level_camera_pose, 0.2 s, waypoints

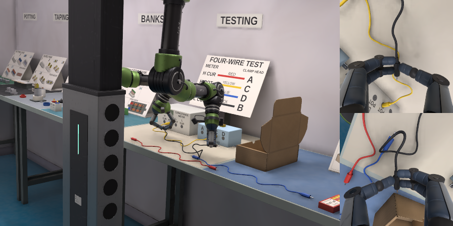R 195 475 1690, 5 99 12, 11 -13 99, 5, tips 0 -12 126, 12 9 130, -12 12 129. L -5 481 1988, 17 98 0, -98 17 -2, 5, tips 0 13 126, 12 -9 130, -12 -10 130. Base. Camera 528, 1 19 98, 100 -5 0
R549619673505599512511487599005t500500500i500500500m500500500 L499620747517598500402517498005t500500500i500500500m500500500 B500500500

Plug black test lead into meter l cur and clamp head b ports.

R543619692499599514478486597000t500507496i500493496m500493496 L501620752515599495406516530000t500491495i500508496m500508496
